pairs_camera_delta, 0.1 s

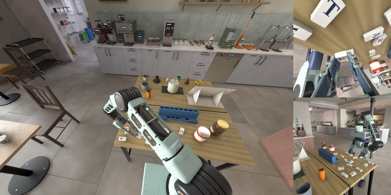R -93 279 776, 66 69 30, 46 -68 57, 31. Base. Camera 821, 0 -70 -71

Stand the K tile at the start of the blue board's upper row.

position x=+23 y=-26 z=+2 rotation rx=+5.8 ry=+1.7 rz=+6.7 grip=-10 | base forward=+0 left=+0 turn_left=+0.0
